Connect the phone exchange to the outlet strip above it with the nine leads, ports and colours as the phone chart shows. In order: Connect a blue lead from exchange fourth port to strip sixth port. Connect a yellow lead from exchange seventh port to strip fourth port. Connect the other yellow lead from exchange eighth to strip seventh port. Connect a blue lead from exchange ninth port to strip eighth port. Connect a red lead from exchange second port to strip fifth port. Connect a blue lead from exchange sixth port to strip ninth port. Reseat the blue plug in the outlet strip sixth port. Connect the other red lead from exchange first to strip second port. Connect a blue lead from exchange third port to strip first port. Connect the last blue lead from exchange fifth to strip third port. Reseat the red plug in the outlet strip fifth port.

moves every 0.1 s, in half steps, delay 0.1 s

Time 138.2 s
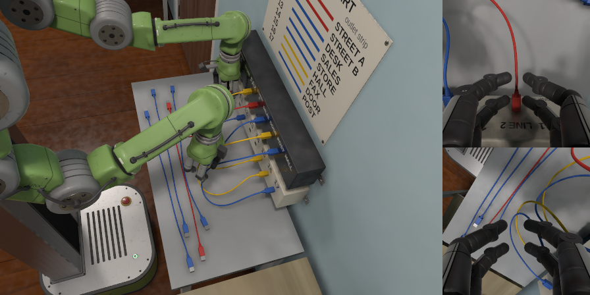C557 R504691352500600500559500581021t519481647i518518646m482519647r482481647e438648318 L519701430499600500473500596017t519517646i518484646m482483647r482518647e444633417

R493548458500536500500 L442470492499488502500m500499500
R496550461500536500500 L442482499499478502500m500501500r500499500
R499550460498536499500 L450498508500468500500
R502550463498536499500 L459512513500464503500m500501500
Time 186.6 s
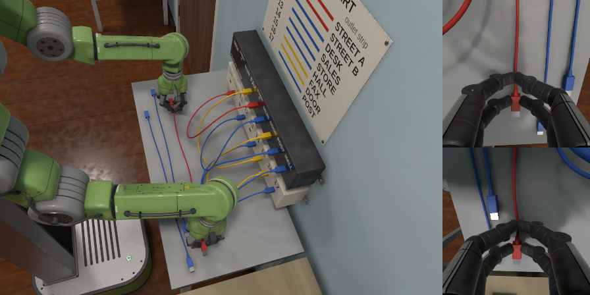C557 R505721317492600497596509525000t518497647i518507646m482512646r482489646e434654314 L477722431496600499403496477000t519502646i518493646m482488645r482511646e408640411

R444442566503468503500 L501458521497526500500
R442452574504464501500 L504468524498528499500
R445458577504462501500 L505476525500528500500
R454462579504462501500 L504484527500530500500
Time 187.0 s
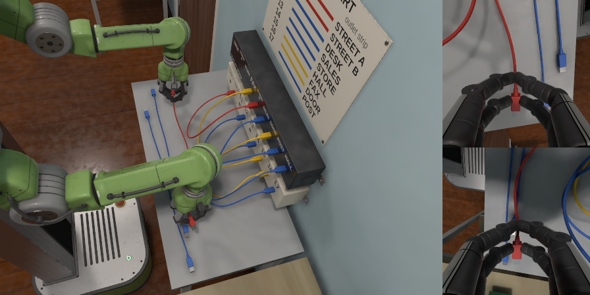C557 R494709331493600497588508546000t518497647i518507646m482512646r482489646e426652313 L478713435496600499400496495000t519502646i518493646m482488645r482511646e408637411

R464464582504462501500 L504486527500530500500
R473466584504464501500 L504488527500530500500
R481464587506464499500 L504488527498530499500
R492464589506462499500 L504488527500530497500
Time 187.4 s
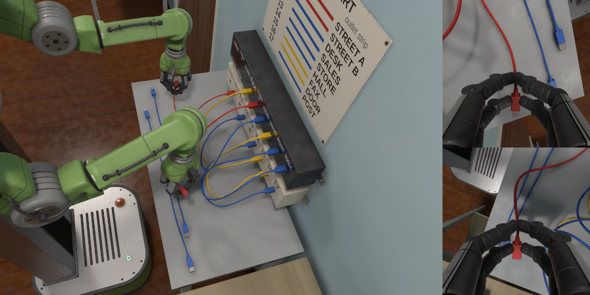C557 R487701350494600497571506570000t518497647i518507646m482512646r482489646e426651313 L479710442496600499402496520000t519502646i518493646m482488645r482511646e411637413

R501464591504462498500 L504488527501530498500
R508464592503462500500 L506490528501530498500
R513462593504462498500 L504490529500530500500
R518462592504464498500 L503490528500530500500
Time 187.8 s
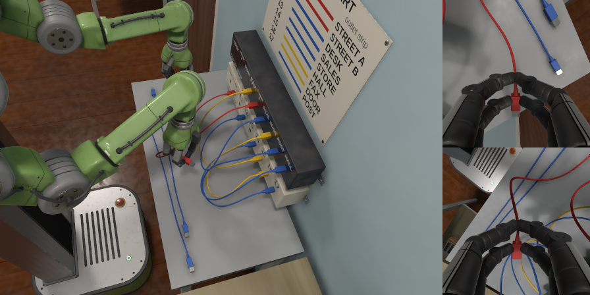C557 R489693370496600497549504587000t518497647i518507646m482512646r482489646e435648322 L481708448497600500409497541000t519502646i518493646m482488645r482511646e413637415

R519464590504464498500 L506488528501530498500
R522464590504464498500 L506490528500530497500
R524464591504464498500 L506490528500530497500
R527466591504464498500 L503490528500530500500
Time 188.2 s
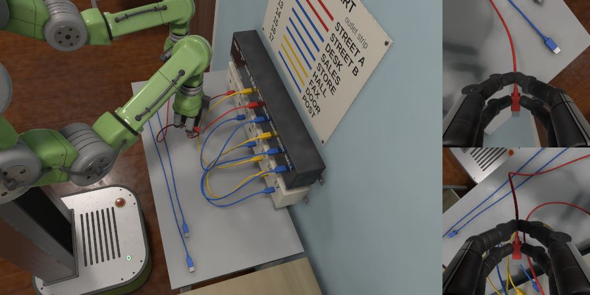C557 R493687387497600498527503596000t518497646i518507646m482512646r482489646e443644331 L482706453498600500418499558000t519502646i518493646m482488645r482511646e415637417

R531468589503464497500 L504488529501530498500
R533468586503464497500 L506490531501532498500
R535468587504464498500 L507490529501532498500
R540470587504464498500 L507488529500532500500
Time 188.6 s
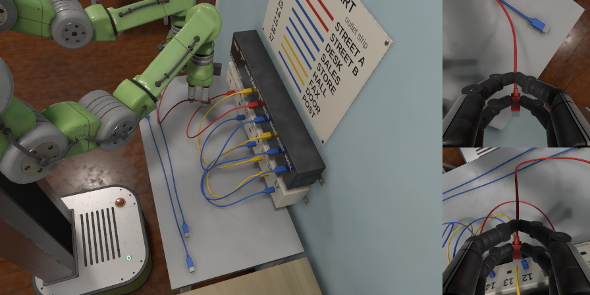C557 R501680409499600498498502600000t518497646i518507646m482512646r482489646e455634351 L484704461499600500436499577000t519502646i518493646m482488645r482511646e418637420

R544472585503466497500 L507488529500532500500
R549474576503472497500 L507488529501534498500
R552478566503476500500 L509488528501532498500
R547484543503484500500 L506490521502526501500
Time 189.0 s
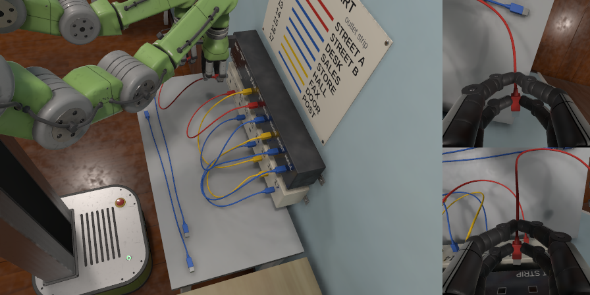C557 R510675424500600498478502598000t518497646i518507646m482512646r482489646e462624362 L485702467500600500454499589000t519502646i518493646m482488645r482511646e421636423

R535490523 L504492514502518501500
R518496507503498497500
L498496499501502498500
hold
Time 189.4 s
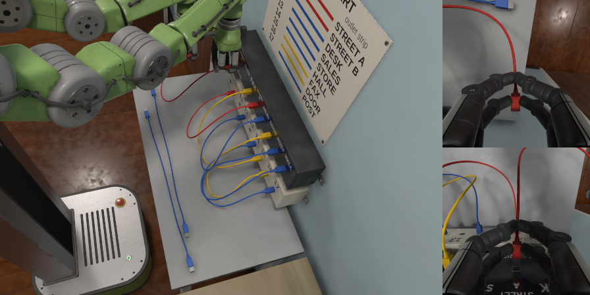C557 R516674430500600498472501596000t518498646i518507646m482512646r482489646e469615369 L486702470499600501464499593000t519502646i518493646m482488645r482511646e423636425

hold
R500500497
hold
L501498496
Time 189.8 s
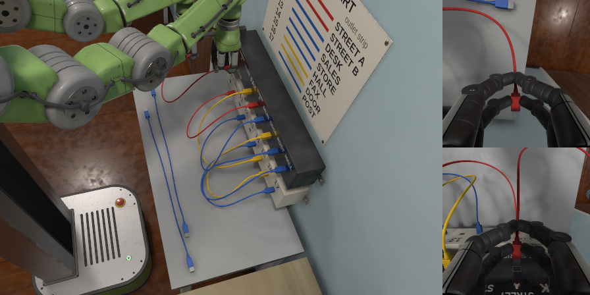C557 R516674430500600499473501596000t518498646i518507646m482512646r482489646e468615369 L486701470500600501464499593000t519502646i518493646m482488645r482511646e422636425

hold
hold
hold
hold
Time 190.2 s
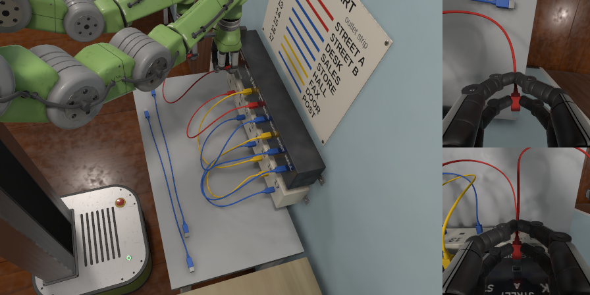C557 R516674429500600499473501596000t519498646i518507646m482512646r482489646e468616369 L486701469500600501464499593000t519502646i518493646m482488645r482511646e423636425

R500494497
R503490497
R504492498
R504496498
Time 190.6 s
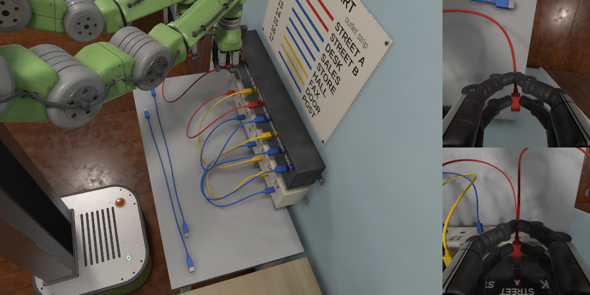C557 R517673430501600499473501596000t519498646i518507646m482512646r482489646e469615369 L486701469500600501464499593000t519502646i518493646m482488645r482511646e423636425

R506498499
R506496499
R506494499
R507494498
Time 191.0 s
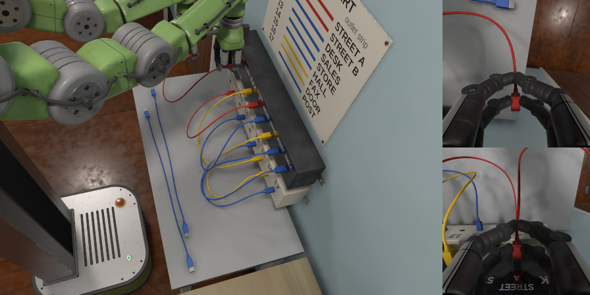C557 R518673430500600499473501596000t519498646i518507646m482512646r482489646e470613370 L486701469500600501464499593000t519502646i518493646m482488645r482511646e423636425

R508494499
R511496499
R513498500
R513496500
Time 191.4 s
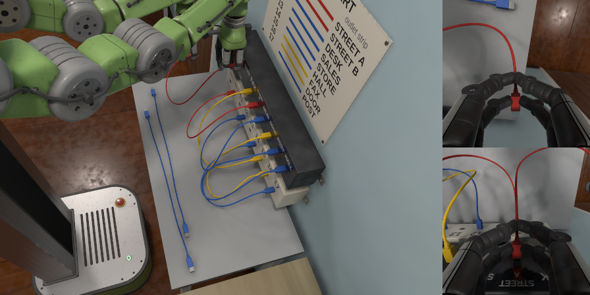C557 R519672430500600499473501596000t519498646i518507646m482512646r482489646e471611370 L486701469500600501464499593000t519502646i518493646m482488645r482511646e423636425

R513496500
R513496500
R513496500
R514496501
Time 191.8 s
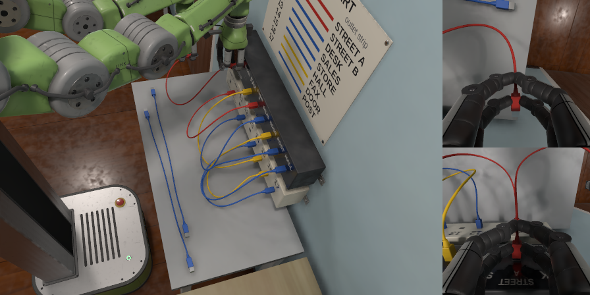C557 R520673431499600499473501596000t519498646i518507646m482512646r482489646e472609371 L486701469500600501464499593000t519502646i518493646m482488645r482511646e423636425

R517496501
R517496501r500542470
R513496500
R514494501
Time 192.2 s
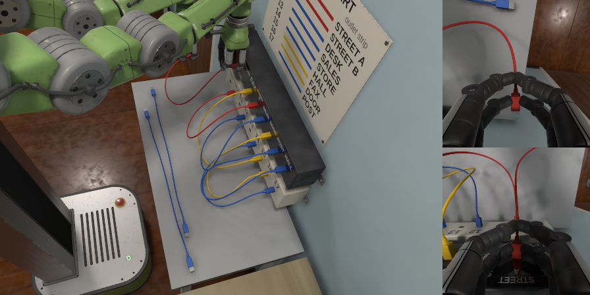C557 R521673431499600499473501596000t519498646i518507646m482512646r482489646e473608372 L486701469500600501464499593000t519502646i518493646m482488645r482511646e423636425

R517494501
R519494502
R519496502
R522496502
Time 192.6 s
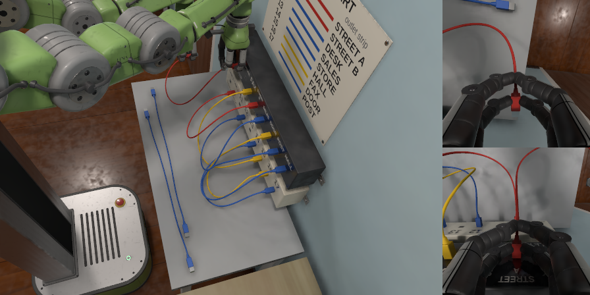C557 R521673431499600498473501596000t519498646i518507646m482512646r482489646e474607372 L486701469500600501464499593000t519502646i518493646m482488645r482511646e423636425

R523494503
R503502500500500500500
hold
hold
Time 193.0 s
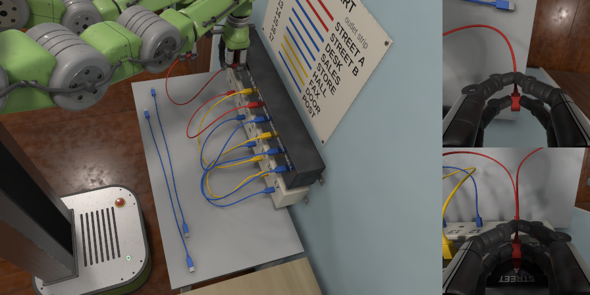C557 R521673431499600498473501596000t519498646i518507646m482512646r482489646e474606373 L486701469500600501464499593000t519502646i518493646m482488645r482511646e423636425

hold
hold
hold
R501500498
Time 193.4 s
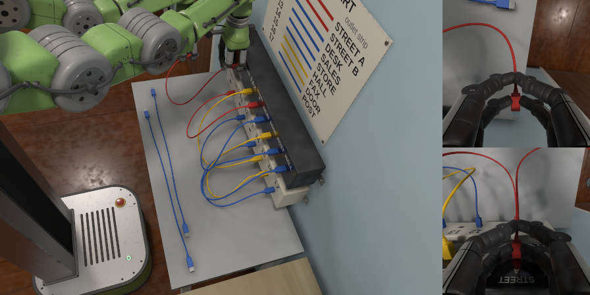C557 R521673431499600498473501596000t519498646i518507646m482512645r482489646e474607372 L486701469500600501464499593000t519502646i518493646m482488645r482511646e423636425

R500500497
R495500496
R493500497
hold
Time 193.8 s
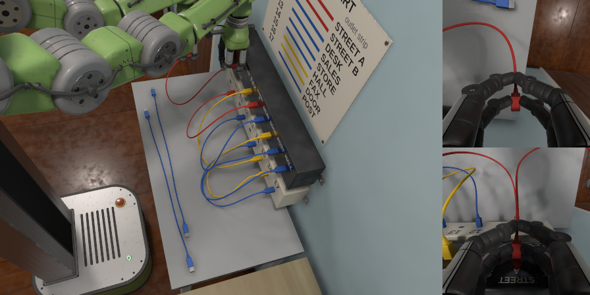C557 R521673431499600498473501596000t519498646i518507646m482512646r482489646e473608372 L487701469500600501464499593000t519502646i518493646m482488645r482511646e423636425

hold
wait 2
Rt500528480i500461471m500461473r500539473
R495498496t500513490i500477485m500475486r500525486
R495496496t500493498i500501498m500497498r500503498
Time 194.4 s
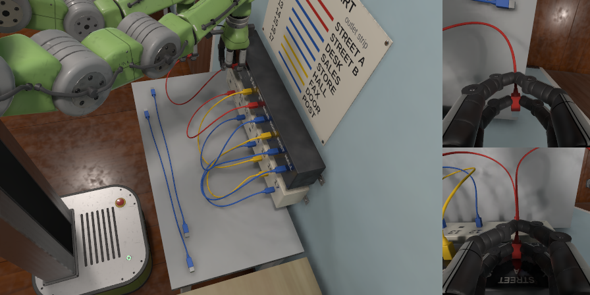C557 R521673431499600498473501596000t518498646i518507646m482512646r482489646e473609372 L486701469500600501464499593000t519502646i518493646m482488645r482511646e422636425

R493492497t500484501i500512501m500506501r500493501
R485484493t500485501m500507501r500493501
R473474489t500490501m500507501r500493500
R455470473500504500500t500497500m500504500r500496500
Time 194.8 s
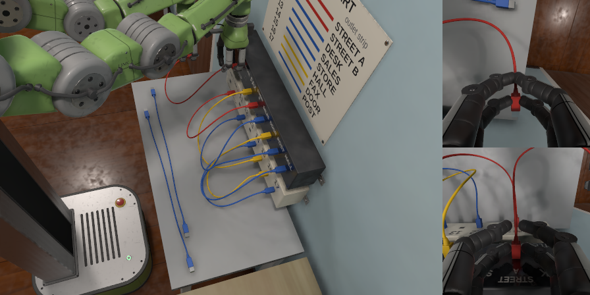C557 R520671431499600498473501596013t518484646i518514646m482516646r482484646e472610371 L486701469500600501464499593000t519502646i518493646m482488645r482511646e422636425

R438474455499508502500m500501500r500499500 L501498493
R439492430498518506500r500501500 L516498477500502500500
R449510410497526507500 L531500458500504500500
R461524399495532509500 L548502438500506500500
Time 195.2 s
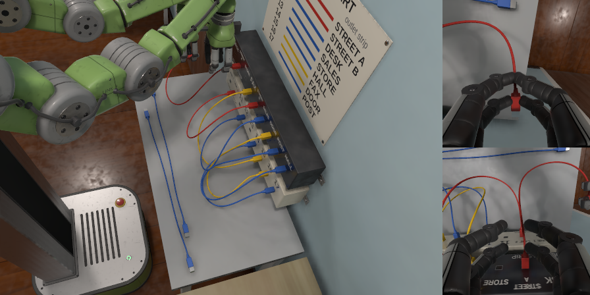C557 R509667423498600499479501598021t518481646i518518647m482519646r482481646e464620363 L488701468500600501464499593000t519502646i518493646m482488645r482511646e423636425

R469530398496534512500 L553502425500506500500
R475532397493534512500 L547502417498506499500
R478534397493534512500 L541502415498508499500
R478536397492534509500 L545502426498508499500
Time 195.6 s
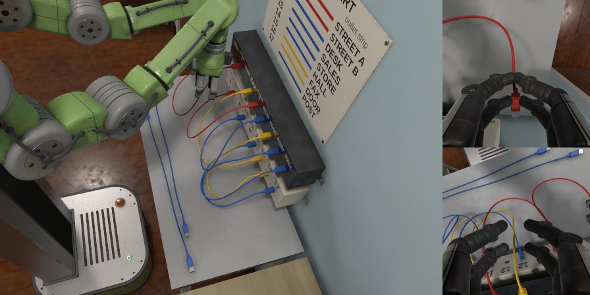C557 R502672402491600498503502600021t518481646i518518647m482519646r482481646e457630348 L498702453499600501468499595000t519502646i518493646m482488645r482511646e428635421

R480538401492534507500 L551500441498506499500
R484534418493528505500 L546498468
R492526440495522503500 L536498491
R496516466496512502500 L521498499
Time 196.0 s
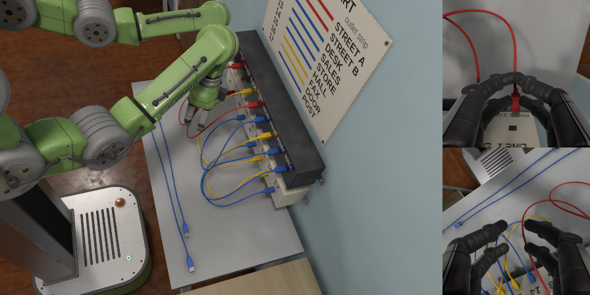C557 R498680382486599497525506597021t518481646i518518647m482519646r482481646e450636335 L508703441499600500473499596000t519502646i518493646m482488645r482511646e435633419

R497506487
hold
hold
hold
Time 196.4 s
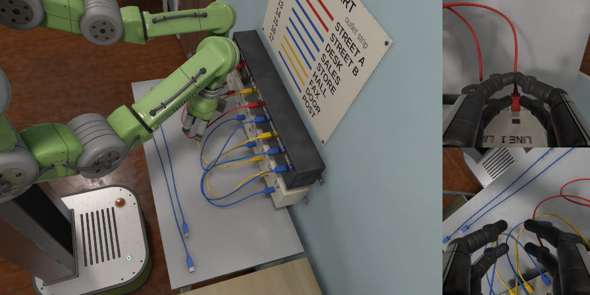C557 R498682378485599497530508595021t518481646i518518647m482519646r482481646e449637332 L511703441500600500473500596000t519502646i518493646m482488645r482511646e437632419

hold
L497498500
hold
R497500497
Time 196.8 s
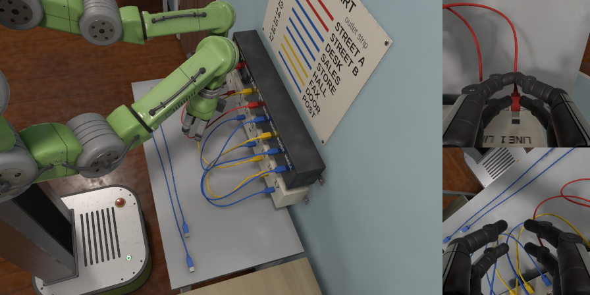C557 R498682378485599496530508595021t518481646i518518647m482519646r482481646e449637333 L511703441500600500473500596000t519502646i518493646m482488645r482511646e437632419

hold
hold
hold
hold
